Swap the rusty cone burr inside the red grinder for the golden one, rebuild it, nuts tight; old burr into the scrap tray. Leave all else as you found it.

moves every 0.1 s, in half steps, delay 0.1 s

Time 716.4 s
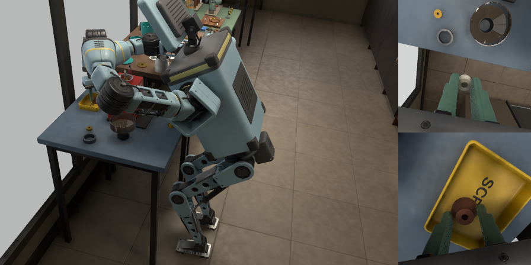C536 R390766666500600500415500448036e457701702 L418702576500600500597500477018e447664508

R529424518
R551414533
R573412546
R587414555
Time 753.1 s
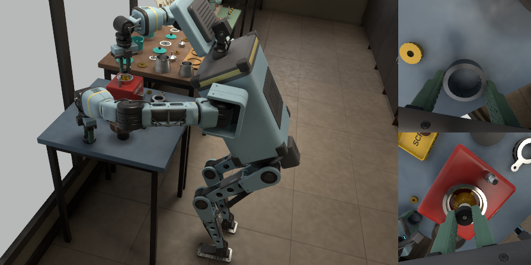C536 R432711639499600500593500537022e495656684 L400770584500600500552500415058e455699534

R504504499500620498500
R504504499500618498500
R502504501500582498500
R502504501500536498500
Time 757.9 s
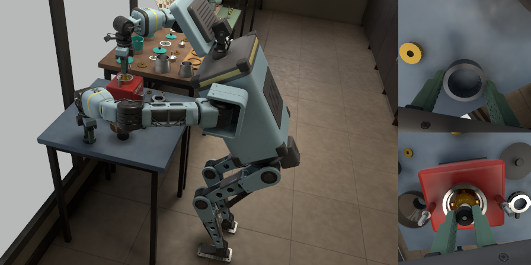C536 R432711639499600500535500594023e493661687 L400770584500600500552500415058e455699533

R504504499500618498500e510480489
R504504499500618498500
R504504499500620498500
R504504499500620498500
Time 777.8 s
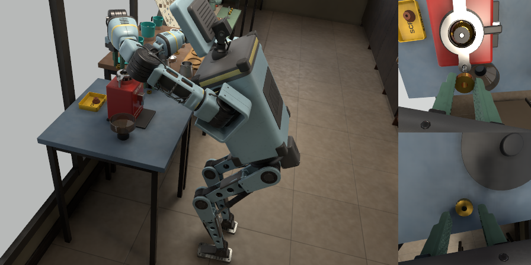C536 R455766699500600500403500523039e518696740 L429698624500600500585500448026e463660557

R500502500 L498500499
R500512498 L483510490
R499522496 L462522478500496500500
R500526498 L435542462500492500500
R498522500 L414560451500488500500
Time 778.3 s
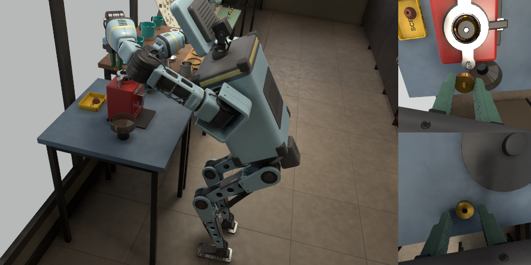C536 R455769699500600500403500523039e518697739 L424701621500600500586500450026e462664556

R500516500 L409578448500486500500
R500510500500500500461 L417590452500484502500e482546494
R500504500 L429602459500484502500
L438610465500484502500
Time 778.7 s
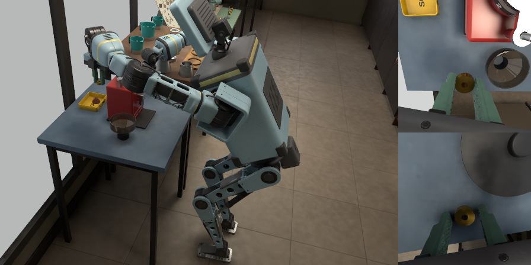C536 R455773699500600500403500523030e517699739 L405719610501600500592499460026e457675555

L452622472500482502500
L467628481500482502500
L481632490500486500500e493564504
L493630497500488500500e496560507
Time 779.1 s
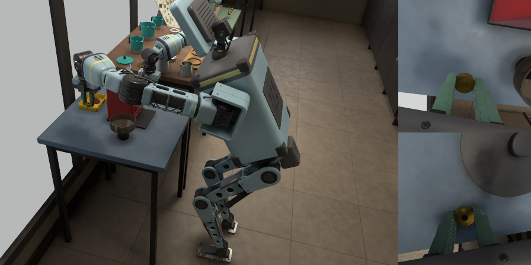C536 R455773699500600500403500523025e517699739 L396746604500600500596500472026e454690555

L498610500500492502500
L500588500
L500562500
L500542500500500500500
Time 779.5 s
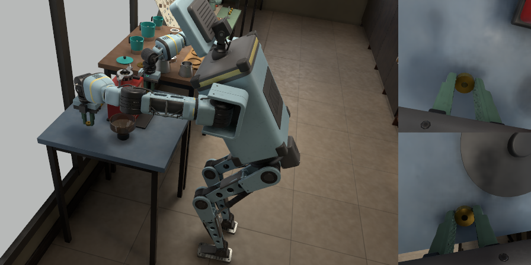C536 R455772699500600500403500523025e517699739 L395769604500600500597500476026e454701557

L500520500
hold
hold
hold
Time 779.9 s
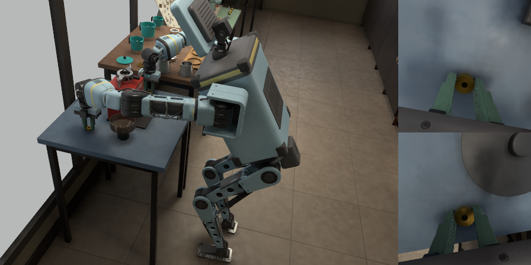C536 R455772699500600500403500523025e517699739 L395772604500600500597500477026e454702557

hold
L500506502500500500513
hold
hold
L500500500
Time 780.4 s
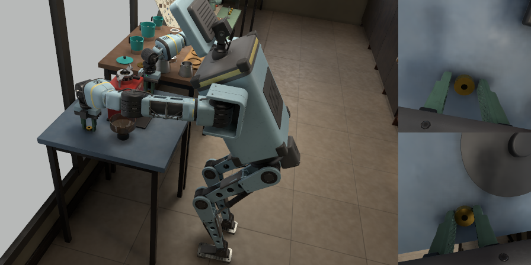C536 R455773699500600500403500523025e517699739 L395773604500600500597500477039e454702557

L502490500
L502470500
L500460500
L498468499
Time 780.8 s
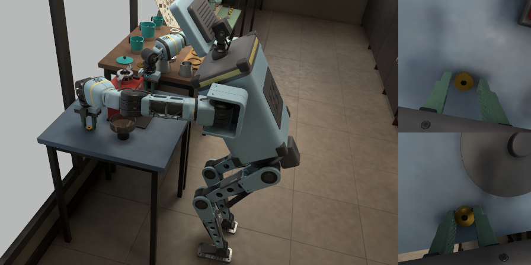C536 R455772699500600500403500523025e517699739 L395768604499600500597501476039e454699556

L500484498
hold
hold
hold
L498514500
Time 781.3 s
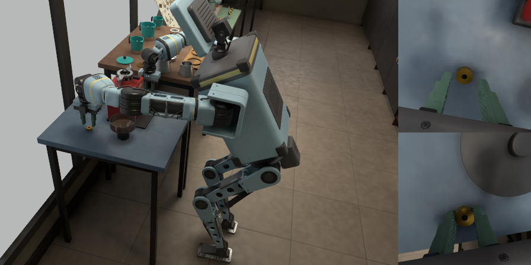C536 R455772699500600500403500523025e517699739 L395766604500600500597500477039e454698556

L498526500
L500528500
L500522500e500504508
L500516500e499504506
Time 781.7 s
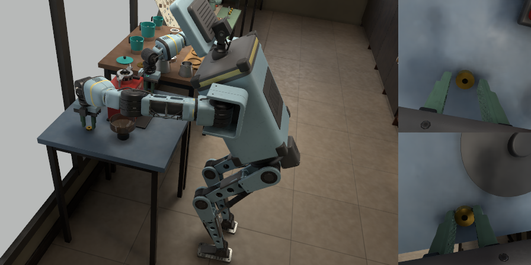C536 R455772699500600500403500523025e517699739 L395771604500600500597500477039e454701557

L500508502500500500500e501502504
L502506500e500504500
hold
hold
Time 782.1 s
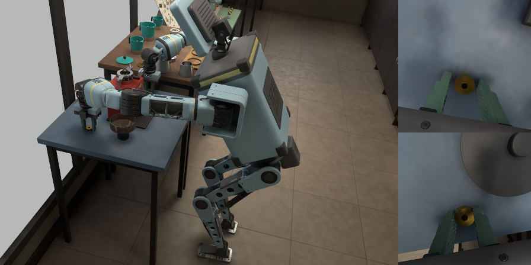C536 R455772699500600500403500523025e517699739 L395773604500600500597500477039e454702558

L500500500500500500461
hold
hold
L500500500
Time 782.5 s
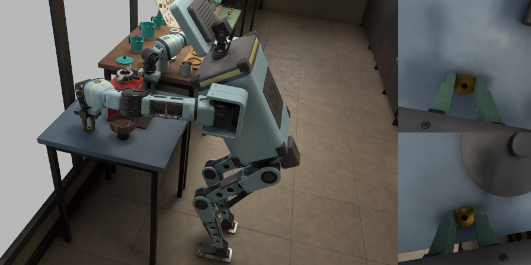C536 R455772699500600500403500523025e517699739 L395773604500600500597500477026e454702558

hold
hold
L500478500
L500454500
L498422500500504500500
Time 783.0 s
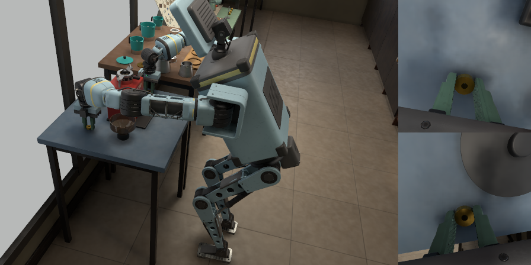C536 R455772699500600500403500523025e517699739 L395768604500600500597500477026e454699557

L500400500500508500500
L505382503500510500500e504432493
L512378505500512498500
L521378511500514498500
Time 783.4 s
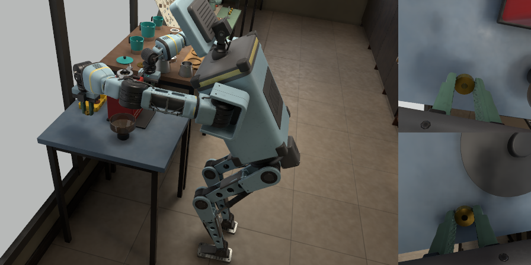C536 R455772699500600500403500523025e517698739 L396744605500600500595500469026e455686555

L533382519500516500500
L545386526500516500500
L557394532500516498500e517440502
L569406539500514498500e519440504
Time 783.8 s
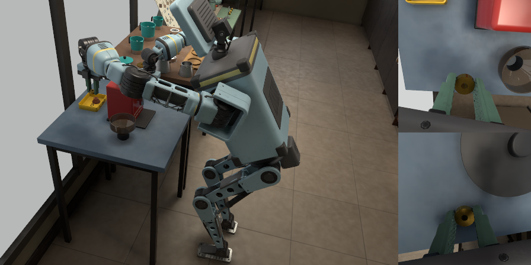C536 R455772699500600500403500523025e517699739 L406719610500600500591500458026e458673554

L577414545500514500500
L583426548500512500500
L583440546500510498500
L567458538500508498500
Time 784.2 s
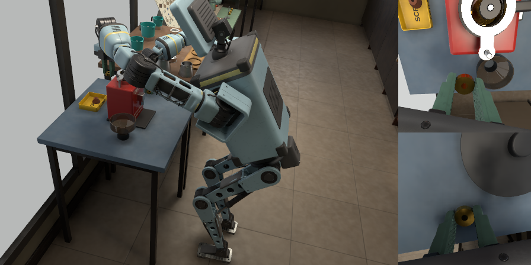C536 R455772699500600500403500523025e517699739 L423702620500600500586500450026e462663556

L545472526
L522488513500502500500
hold
hold
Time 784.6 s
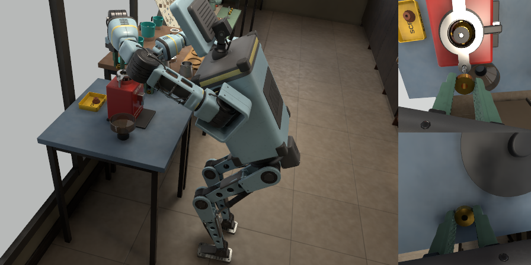C536 R455772699500600500403500523025e517699739 L429699624500600500585500448026e463661557

hold
L500518500e499504494
L500534500500498500500e496508491
L500538498500490500500e494510491
L500532498500478500500
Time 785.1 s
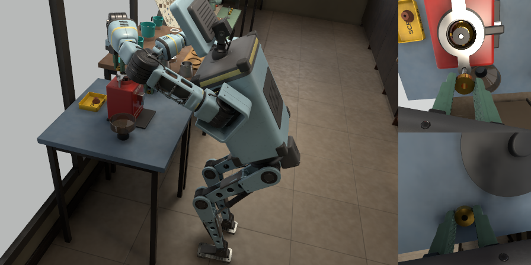C536 R455772699500600500403500523025e517698739 L429703624500600500586500449026e462662556

L500524500500456500500
L500516502502438500500
L500512500500434500500
L500512498500440500500e504492499
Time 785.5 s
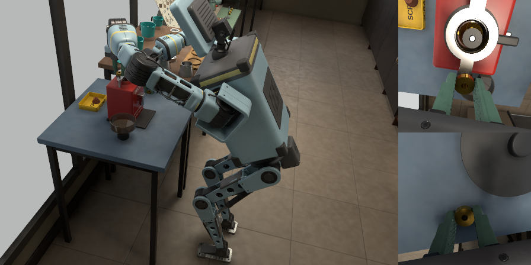C536 R455772699500600500403500523025e517699739 L429708624500600500599500483026e462663555

L500510500500464502500
L500510500500488502500
L500506500
hold
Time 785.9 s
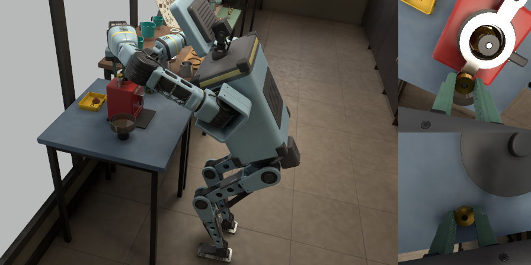C536 R455772699500600500403500523025e517699739 L429710624500600500600500505026e462662555

hold
L500506500500550500500
L500506500500600500500
L500506500500618498500e491518498
L500506500500620498500
